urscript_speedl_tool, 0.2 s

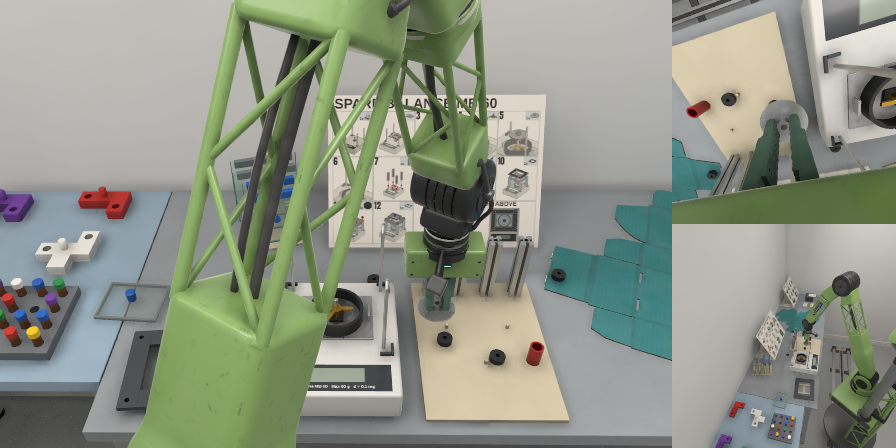R 149 705 644, 0 100 0, -100 0 2, 15. Base. Camera 814, -1 64 77, 100 1 0

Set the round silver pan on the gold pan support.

speedl(in_tool([-0.032, 0.236, -0.033, 0.00, 0.00, 0.00]), a=5)
rq_move(235)
set_base([0.000, 0.000, 0.00])
